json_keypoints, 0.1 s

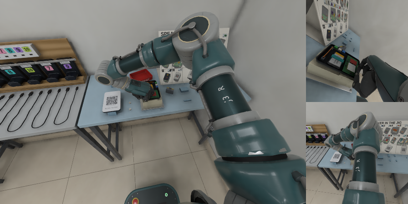R 511 -48 67, -2 -20 -98, -13 -97 20, 0, tips 17 36 105, 19 57 108, 7 45 63, -10 43 56, -22 42 51. Base. Camera 129 -14 497, 63 -11 -77, -18 -98 0
{"arm": {"points": [513.4, -24.9, 184.5, 512.6, -38.6, 64.9, 510.0, -58.2, 68.8], "thumb": [17.3, 35.8, 104.9], "index": [18.7, 57.3, 108.2], "middle": [6.7, 44.9, 62.6], "ring": [-10.0, 43.0, 55.7], "little": [-21.9, 41.7, 50.6]}, "base": [0.0, 0.0, 0.000]}

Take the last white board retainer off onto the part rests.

{"arm": {"points": [512.0, -39.9, 186.1, 512.7, -39.1, 65.7, 510.1, -58.9, 67.2], "thumb": [19.3, 43.9, 101.9], "index": [21.1, 45.3, 99.7], "middle": [6.7, 44.4, 63.2], "ring": [-10.4, 42.4, 56.0], "little": [-21.4, 41.3, 51.5]}}
